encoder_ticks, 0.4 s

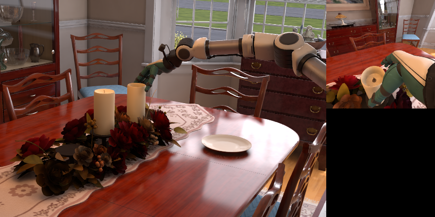R joints -140 -68 -115 60 -77 35 74, 1136 -257 990, 36 45 -82, 78 -63 0, 96, tips 15 -12 123, 21 106 124, 4 107 125, -12 107 122. Camera 223 1232 1406, 46 -84 -28, -87 -49 5
460,1271,742,2731,1172,2441,2887,96,15,-12,123,21,106,124,4,107,125,-12,107,122

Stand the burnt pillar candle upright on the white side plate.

427,1245,716,2711,1145,2420,2917,96,15,-12,123,22,107,123,4,106,125,-12,107,122
